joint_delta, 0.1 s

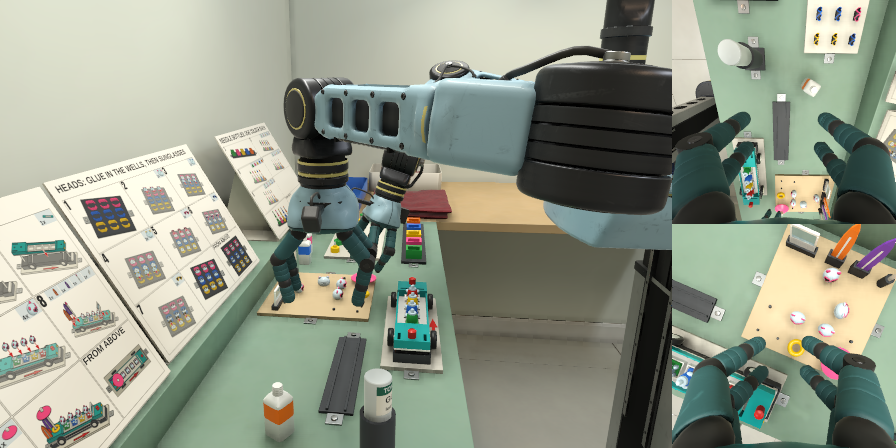R joints 111 45 -127 125 -109 53 -30, 441 -125 99, 30 15 -94, 42 -91 -1, 36, tips 18 -26 131, 19 26 131, -19 26 131, -19 -26 131. L joints 103 61 -98 109 -83 91 48, 453 258 202, 0 0 -100, 100 2 0, 69, tips 19 43 131, 19 -43 131, -19 -43 131, -19 43 131. Torso joints 672. Base. Camera 345 814 450, 16 -95 -28, -99 -16 -1

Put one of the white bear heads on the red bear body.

R489492507482465530620499i500500500m500500500r500500500 L500500500500500500500501i500500500m500500500r500500500 B500500500
